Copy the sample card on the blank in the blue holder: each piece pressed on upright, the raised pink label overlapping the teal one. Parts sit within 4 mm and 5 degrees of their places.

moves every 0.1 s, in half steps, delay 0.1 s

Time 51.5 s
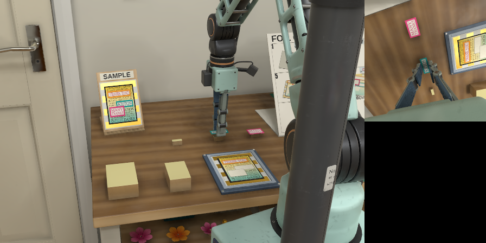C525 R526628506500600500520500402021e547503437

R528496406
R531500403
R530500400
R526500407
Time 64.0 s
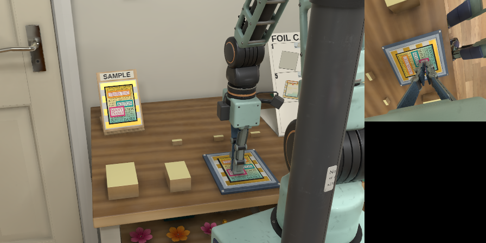C525 R532632464500600500520500402005e550493412

R500482500
R500492500e492498492
Re484500496
hold
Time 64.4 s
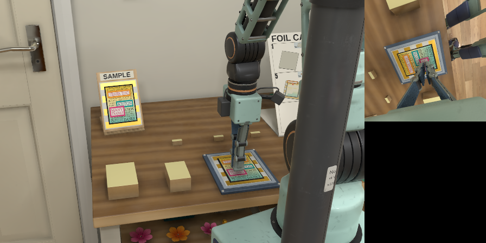C525 R532629464500600500520500402005e549492410

Re489500495
hold
Re486500497
hold
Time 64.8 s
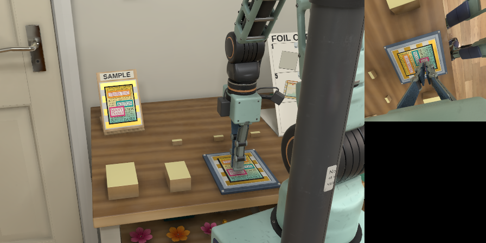C525 R532629464500600500520500402005e547492409

Re487500495
hold
Re485502494
R502496500500500500540
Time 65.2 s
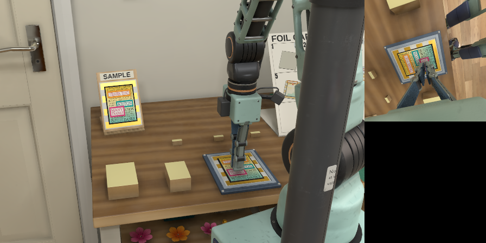C525 R532629464500600500520500402005e544493408

R504468499500500500540
R510434500500500500540
R513416499500500500540
R515420499500500498540
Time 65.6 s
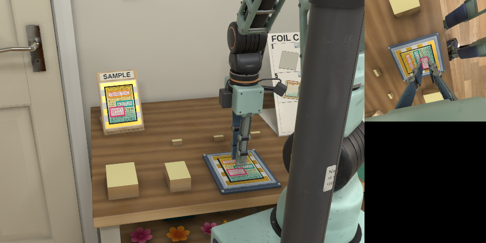C525 R533620464499600500520500402034e554491399

R512436501500500498540e551498467
R506460499498500500540
R502480500498500500540
R502494499498500500540
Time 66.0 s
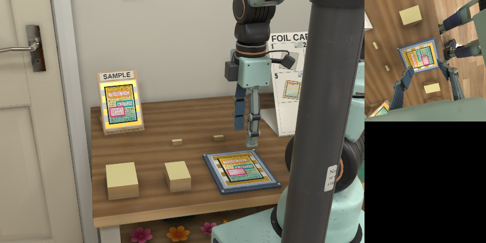C525 R535607464500600500520501402091e562491394

R500500500500500500540
hold
hold
hold
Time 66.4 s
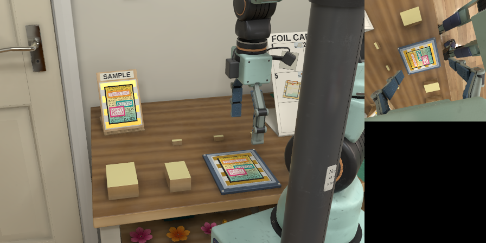C525 R535607464500600500520500402138e562491394

hold
hold
hold
hold
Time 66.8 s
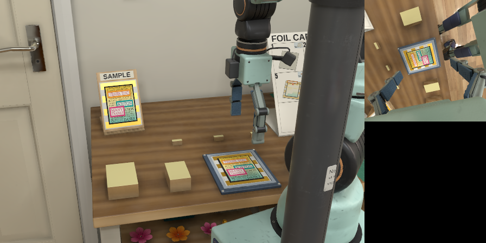C525 R535607464500600500520500402138e562491394

hold
hold
hold
hold
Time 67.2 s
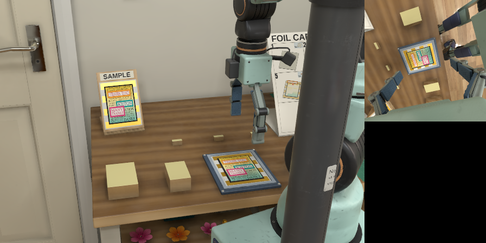C525 R535607464500600500520500402138e562491394

done
